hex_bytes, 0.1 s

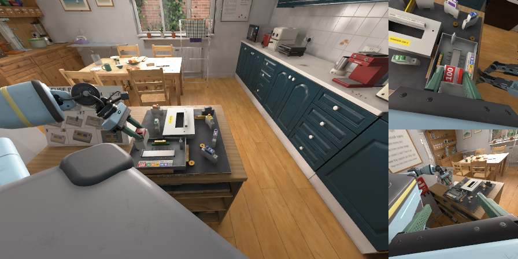R 287 112 56, -75 27 60, 63 2 77, 110. L -227 366 389, 58 82 4, 7 0 -100, 44. Base. Head 35 42. Camera 529, 0 67 74, 100 0 0

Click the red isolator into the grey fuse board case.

8008008008008008000007B781686D800800800AFA800800800800800
